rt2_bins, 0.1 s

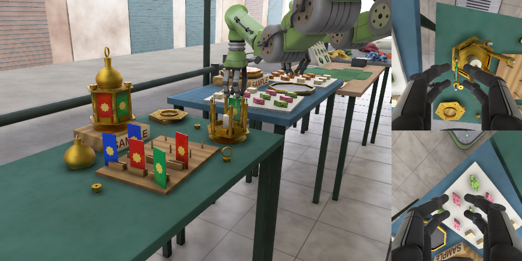R 392 -461 202, 0 0 -100, 61 79 0, 28, tips 19 -22 146, 18 22 146, -18 22 146, -18 -22 146. L 498 -147 156, 0 0 -100, -13 99 0, 23, tips 19 20 146, 18 -20 147, -18 -19 146, -18 20 146. Base. Camera -38 878 422, 54 -77 -34, -82 -57 0

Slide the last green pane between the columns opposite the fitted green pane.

0 128 128 128 128 128 128 197 128 128 128 128 128 128 128 128 128 128 128 128 127 140 136 128 128 126 207 128 128 128 128 128 128 128 128 128 128 128 128 128 128 128
